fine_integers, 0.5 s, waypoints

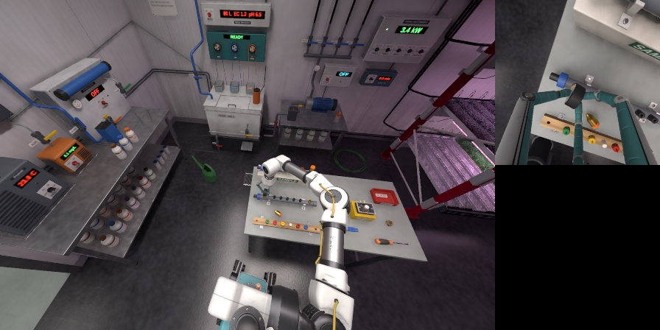R 596 57 110, 0 0 -100, 3 -100 0, 18, tips 0 -21 199, 8 9 197, -10 9 197. Base. Camera 53 18 1121, 58 18 -80, 30 -96 0
59646,5656,11001,31406,509,18,1807,0,-2064,19912,848,922,19689,-997,856,19724,0,0,0

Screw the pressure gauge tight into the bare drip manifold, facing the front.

59675,5617,12263,31407,920,1,342,0,-706,19527,1154,-143,19591,-1093,-93,19633,4,-6,0
